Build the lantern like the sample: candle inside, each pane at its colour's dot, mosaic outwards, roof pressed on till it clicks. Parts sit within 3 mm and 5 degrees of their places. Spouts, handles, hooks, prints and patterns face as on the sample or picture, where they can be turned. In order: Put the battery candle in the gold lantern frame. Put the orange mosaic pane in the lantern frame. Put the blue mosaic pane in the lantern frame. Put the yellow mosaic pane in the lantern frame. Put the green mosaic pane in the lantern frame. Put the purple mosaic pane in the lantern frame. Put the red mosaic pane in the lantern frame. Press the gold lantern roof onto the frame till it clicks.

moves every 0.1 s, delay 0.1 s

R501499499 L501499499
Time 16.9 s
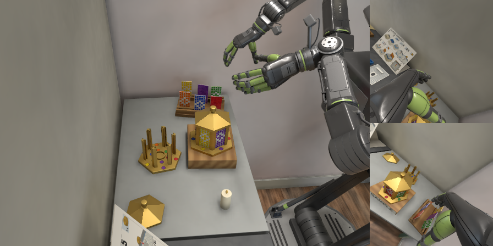C540 R559672542499600500401499488096t515488623i521606624m504606625r487607622l472604602e646607585 L548629459432537563562485577096t515512623i521394624m504394625r487393622l472396602e595632378

B502502504
B507507513
B513514525
B519521537
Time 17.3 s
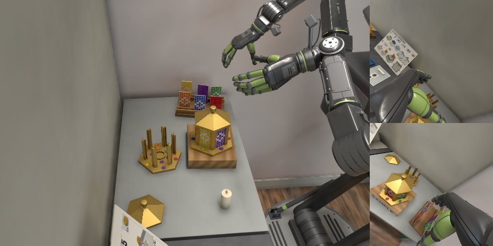C540 R555672536499600499401499485096t515488623i521606624m504606625r487607622l472604602e639607581 L547629453429537560559485579096t515512623i521394624m504394625r487393622l472396602e597632372

B525528549
B529533558
B532538566
B534540570
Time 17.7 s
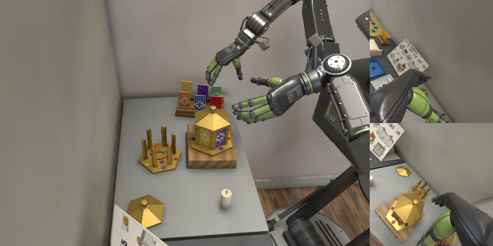C540 R535672499500600500405500468096t515488623i521606624m504606625r487607622l472604602e611607560 L541629416420537547545485588096t515512623i521394624m504394625r487393622l472396602e606632346

B536542574
B537543575
B536543573
B534541570
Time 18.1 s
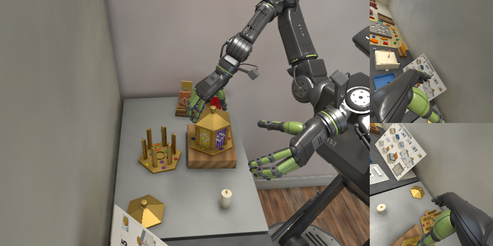C540 R519672448500600500415500447096t515488623i521606624m504606625r487607622l472604602e580607525 L544629369411537528523485596096t515512623i521394624m504394625r487393622l472396602e623632316

B531537565
B527532557
B523526547
B518520535
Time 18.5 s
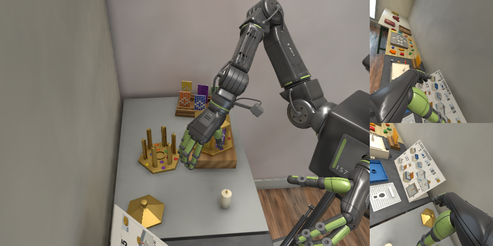C540 R516672407500600500426500433096t515488623i521606624m504606625r487607622l472604602e562607494 L555629333408537512506484599096t515512623i521394624m504394625r487393622l472396602e641632296

B512513524
B506506511
hold
hold
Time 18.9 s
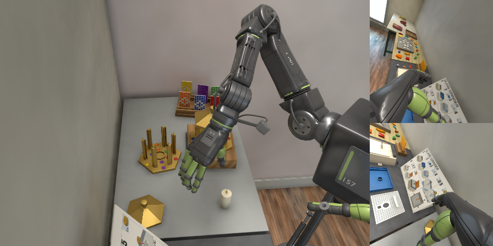C540 R517672396500600500429500430096t515488623i521606624m504606625r487607622l472604602e558607485 L559629324407537507502485599096t515512623i521394624m504394625r487393622l472396602e646632291

R500499502 L500499502
hold
hold
hold
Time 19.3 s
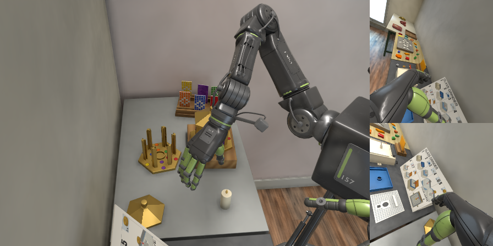C540 R516672397500600500429500430096t515488623i521606624m504606625r487607622l472604602e558607485 L558629325408537507502485599096t515512623i521394624m504394625r487393622l472396602e646632291

hold
hold
hold
hold
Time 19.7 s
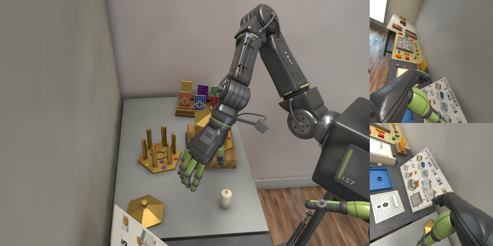C540 R516672397500600500429500430096t515488623i521606624m504606625r487607622l472604602e558607485 L558629325408537507502485599096t515512623i521394624m504394625r487393622l472396602e646632291

hold
Ri501500500r500487501l500497502
Ri502500500m501500500r500460494l502476507
Rm502500500r502439468l506444494
Ri502500500m502500500r503448451l507438465
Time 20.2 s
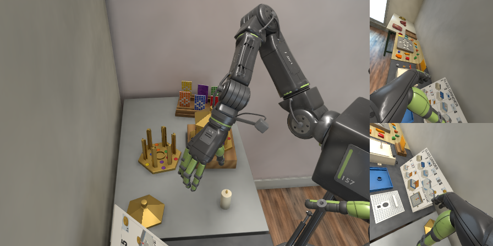C540 R516672397500600500429500430096t515488623i522605624m504606625r487580620l473590608e558607485 L558629325408537507502485599096t515512623i521394624m504394625r487393622l472396602e646632291

Rr502474452l505460454
Rr501494472l502489463
Rl500500487
Rt500502501i500497501m500498500l500501494
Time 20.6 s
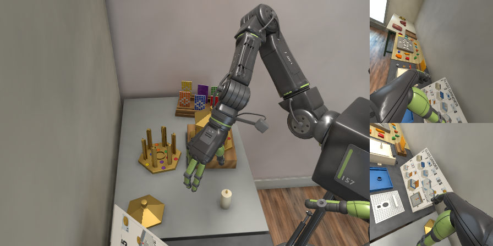C540 R516672397500600500429500430096t515488623i524605624m506606625r490540569l479538565e558607485 L558629325408537507502485599096t515512623i521394624m504394625r487393622l472396602e646632291

R504501503500496500500t500512501i500485501m500488500
R507504507500490500500
R510509513501482501500t500514501i500489500m500488500
R513514518501475501500t500512500i500490500m500488500
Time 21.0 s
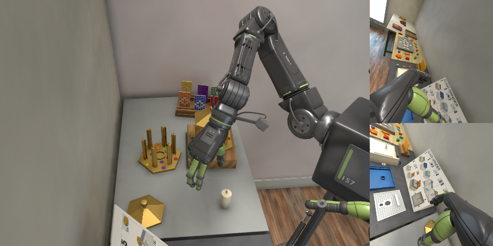C540 R518674399500600500437500422080t515499624i524591626m506596625r490540566l478539560e556615492 L558629325408537507502485599096t515512623i521394624m504394625r487393622l472396602e646632291

R515517521500471501500t500513500i500489500m500488500e496548530
R517519521501469501500t500510500m500489500e501541525
R518521521501468502500i500499500m500498500r500500499e505533519
R517523521501468502500t500499500i500499500m500499500r500501500e507525515
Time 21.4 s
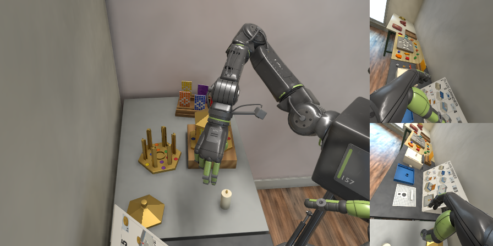C540 R523681407498600500470500405056t515511624i524581626m506583625r490540566l478539560e556631501 L558629326408537507502485599096t515512623i521394624m504394625r487393622l472396602e646632291

R516525521500468502500t500504500i500496500m500497500e507518510
R516528522500468501500t500499500i500499500m500499500
R515533523500469501500t500507499i500497499m500496499
R515539522500469502500t499500500i500501500m500499500
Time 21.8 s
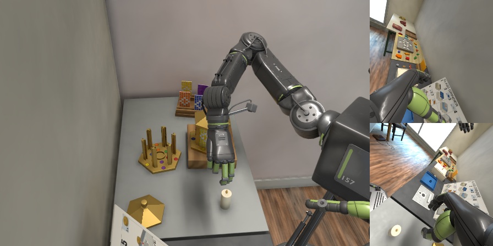C540 R530693416496600499518499402050t515514625i524578626m506581625r490541566l478539560e559640506 L559629325408537507502485599096t515512623i521394624m504394625r487393622l472396602e646632291

R514543518500473502500t500499500i500501500
R511544514500479501500t500498500
R507536509500487501500t500499500
R503525504501494501500
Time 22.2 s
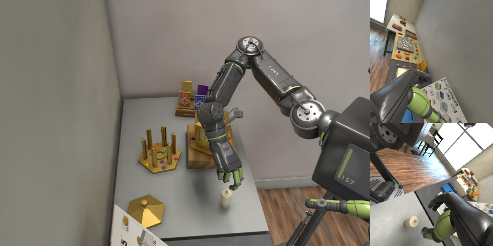C540 R536714425495600496557499418051t515514624i524580626m506580625r490541566l478539560e556644506 L558629325408537507502485599096t515512623i521394624m504394625r487393622l472396602e646632291

R502514501
R501504500500499500500
hold
hold
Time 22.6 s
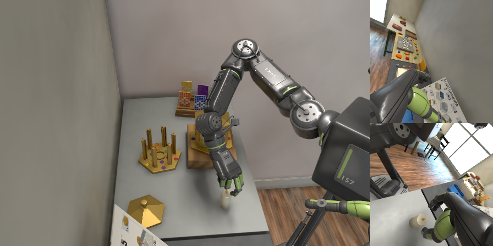C540 R537719426495600496560500420051t515514624i524580626m506580625r490541566l478539560e555645506 L558629325408537507502485599096t515512623i521394624m504394625r487393622l472396602e646632291

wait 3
R502498499
hold
hold
R501505500t500503500i500497500m500497500
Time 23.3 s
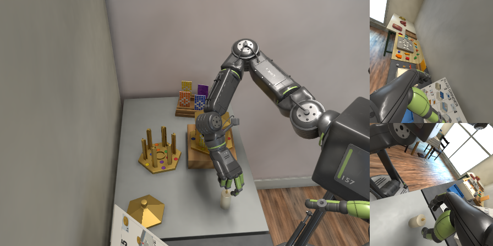C540 R537719426495600496560500420051t515514624i524580626m506580625r490541566l478539560e555645506 L558629325408537507502485599096t515512623i521394624m504394625r487393622l472396602e646632291

R501512500t500505500i500495500m500495500
R500517499t500505500i500495500m500495500
R501519500t500505500i500495500m500495500
R501518500t500504500i500495500m500495500
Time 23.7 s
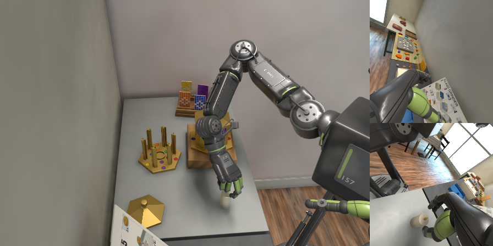C540 R537724426495600496560500420043t515518624i524576626m506576625r490541566l478539560e553646505 L558629325408537507502485599096t515512623i521394624m504394625r487393622l472396602e646632291

R501516499t500504500i500494500m500495500
R501511500t500504500i500494500m500495500
R501506500t500504500i500494500m500495500
Rt500504500i500497500m500495500
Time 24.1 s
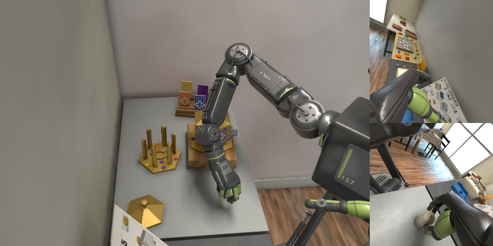C540 R537732426495600496560500420031t515522625i524569626m506569625r490541566l478539560e550648503 L558629325408537507502485599096t515512623i521394624m504394625r487393622l472396602e646632291

Rt500501500m500499500
Rt500506499i499497499m500498499r500500499
Rt501512497i499494498m500496498r500500497l501500497
Rt501516496i499492498m500494497
Rr500500497
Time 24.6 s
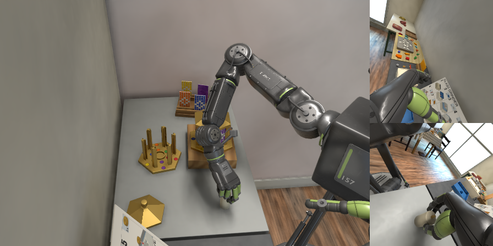C540 R537732426495600496560500420029t515524624i524567625m506567625r490541564l479539558e550648503 L558629325408537507502485599096t515512623i521394624m504394625r487393622l472396602e646632291

R501497500501501500500i499491498m500493498r500500497l501501497
R500488500
R498478502500502500500r500500497
R491467510500507500500r500500497l500500498
